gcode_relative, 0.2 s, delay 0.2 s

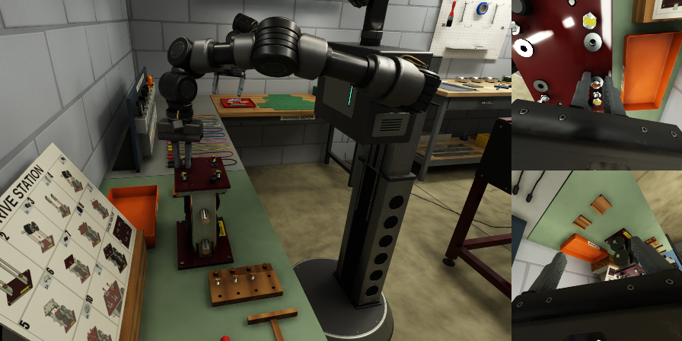R 455 -333 1123, 25 40 -88, -85 53 0, 100. L 655 129 1025, 0 0 -100, 95 -31 0, 20. Camera 667 950 1394, -24 -87 -43, -97 24 4

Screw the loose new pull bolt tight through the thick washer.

T2 G91 G1 X-2.0 Y-1.1 Z0.0 A0.0 B0.0 C25.0 S19.9
